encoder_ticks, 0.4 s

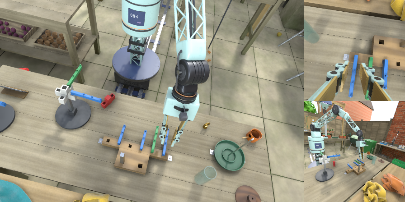R joints -22 59 70 -13 33 32, 1043 371 906, 33 0 -94, 1 -100 0, 31. Torso joints 159. Base. Camera 1386 271 1679, -56 -1 -83, -20 97 12
1794,2717,2847,1900,2429,2408,31,159,0,0,2048

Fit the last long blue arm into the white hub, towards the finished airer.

1796,2721,2850,1904,2416,2407,31,159,0,0,2048
